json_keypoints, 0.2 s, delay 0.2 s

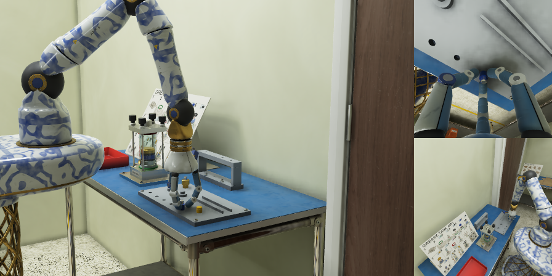R 359 -230 19, 0 0 -100, 11 -99 0, 19, tips 0 -17 146, 15 9 147, -15 9 146. Base. Camera -327 -1491 472, 51 84 -19, 85 -52 0
{"arm": {"points": [358.6, -230.2, 139.4, 356.8, -210.7, 19.4, 361.2, -249.3, 19.4], "thumb": [0.0, -17.1, 146.4], "index": [15.2, 8.7, 146.7], "middle": [-15.3, 8.7, 146.5]}, "base": [0.0, 0.0, 0.000]}

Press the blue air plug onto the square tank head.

{"arm": {"points": [358.8, -230.6, 139.6, 358.0, -220.4, 19.6, 360.2, -240.3, 19.6], "thumb": [0.0, -9.2, 145.1], "index": [7.9, 4.8, 144.5], "middle": [-8.6, 4.8, 144.3]}, "base": [0.0, 0.1, 0.000]}
